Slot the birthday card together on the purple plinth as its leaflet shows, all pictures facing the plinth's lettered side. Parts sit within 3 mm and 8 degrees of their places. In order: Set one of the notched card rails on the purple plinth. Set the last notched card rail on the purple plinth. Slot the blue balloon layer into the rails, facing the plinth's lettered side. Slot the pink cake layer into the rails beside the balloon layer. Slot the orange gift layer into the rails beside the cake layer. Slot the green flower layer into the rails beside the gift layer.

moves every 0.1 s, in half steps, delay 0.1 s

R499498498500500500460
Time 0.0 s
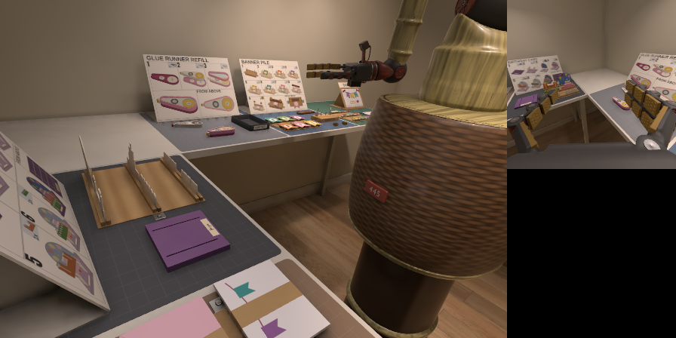C525 R550521490401511487488501599132e617412478

R492498492501496497460
R480500484501492497460
R463500474502486495500
R450502464501480493500
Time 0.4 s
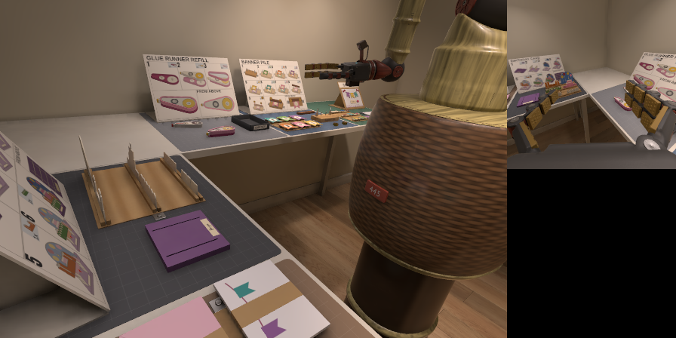C525 R546522488402512483483501598130e613411478

R440504456502474490460
R433506448504468488460
R427506444505466487460
R426506442507464486460
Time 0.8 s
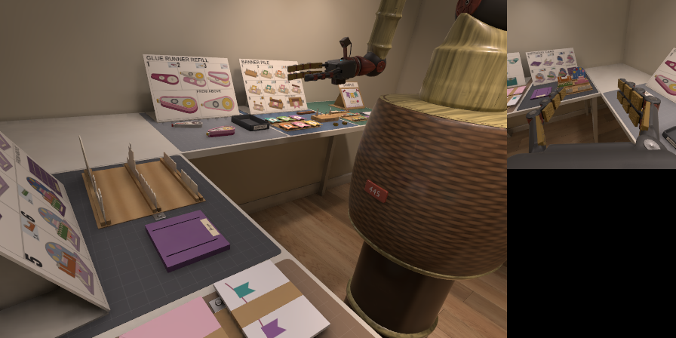C525 R533523478409520463462501593099e600409476

R427508439507464486460
R430508441508464488460
R433508439508464488460
R434508441509464490460
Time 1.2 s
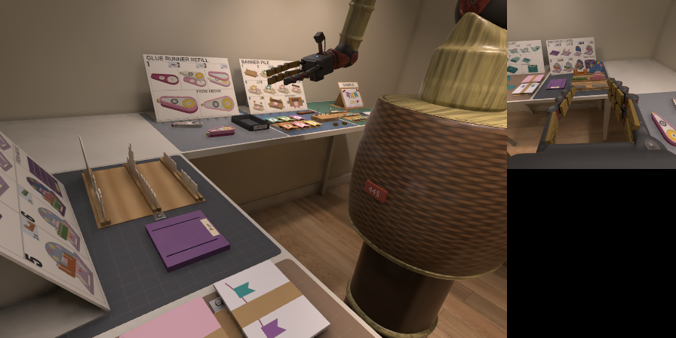C525 R517526465426532441438501578057e585407472

R436508440511464489468
R440510440511464491500
R443510441511464491500
R444510443512464493500
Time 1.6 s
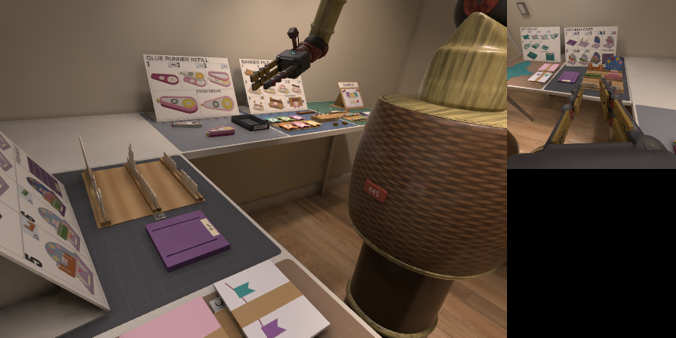C525 R506528455443540428422501562030e570407466

R444512443512464493500
R446512443512464493500
R448514444513464495500
R449514445514464496500
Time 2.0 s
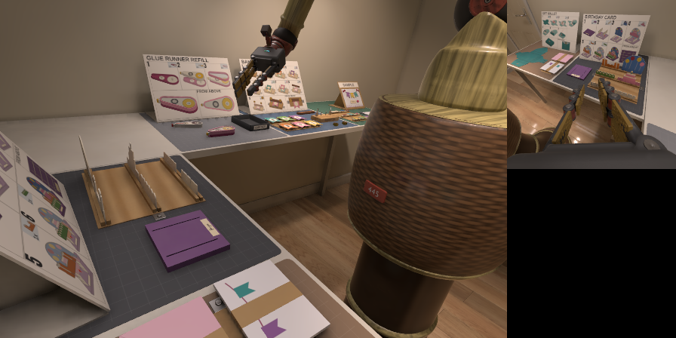C525 R494532444465549420408501540030e556409459

R453516444514464496500
R453516444514464496500
R455518445514464498500
R456520447514464498500
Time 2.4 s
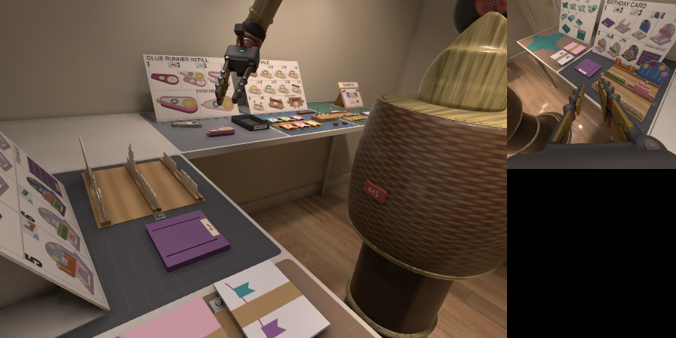C525 R484536433488557419401501515030e543412451

R459522448513464501500
R459524450513464501500
R462528451514466503500
R465530452514466503500
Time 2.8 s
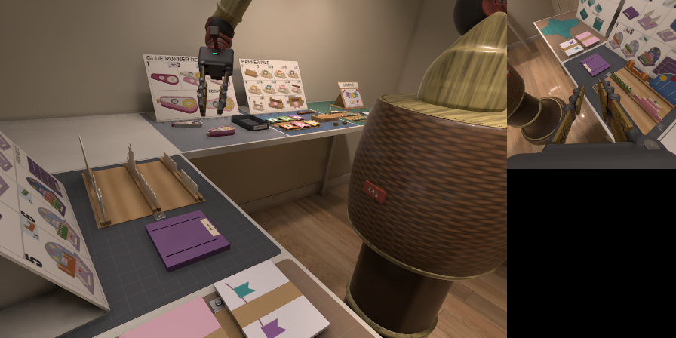C525 R475542423508565424401501490030e532418443

R467534453515464505500
R469536457515464505500
R472542460513464505500
R476548464513466505500
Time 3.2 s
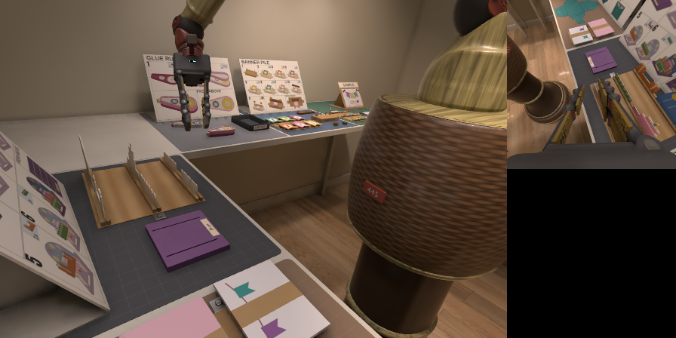C525 R468550414525572435406501465030e522426433

R482550473511468506500
R489550479509472507500
R495544487508478508500
R500538494507484506500
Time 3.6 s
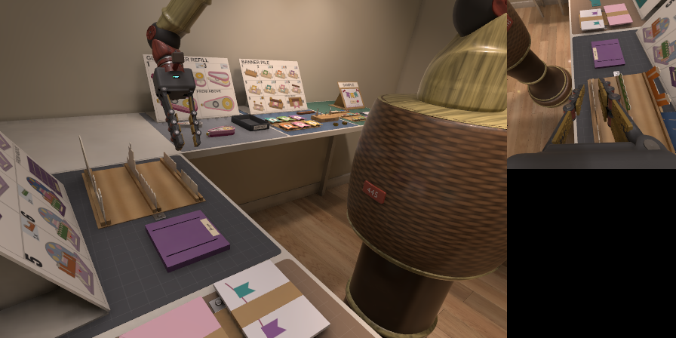C525 R465560410534577446415500447030e515434427

R501524497504490505500
hold
hold
R502496499
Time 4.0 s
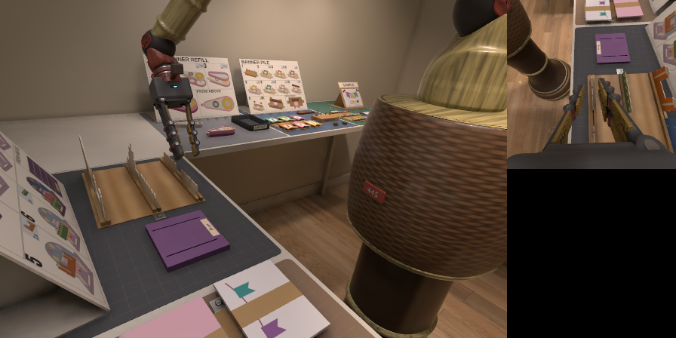C525 R464564410535579449418500443030e514436426

hold
R502500499
R501512497
R501528497502498499484
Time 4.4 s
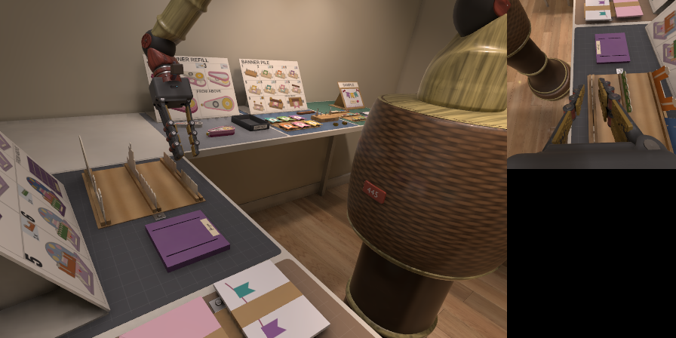C525 R464565410535579449418500443030e514437426

R501542497
R502546499
R502544499
R504538498
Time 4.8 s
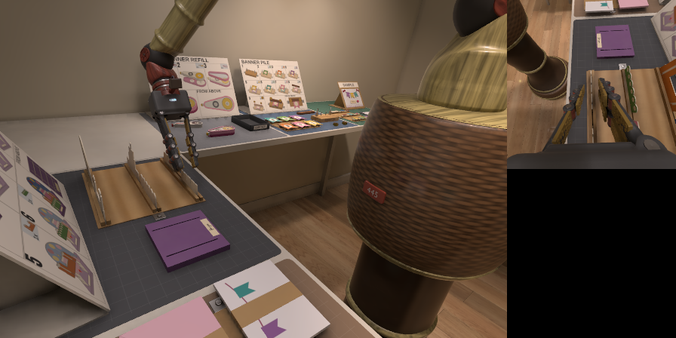C525 R464574410536579450418501442029e511445426

R502530499
R502522499
R502510499
R504502498
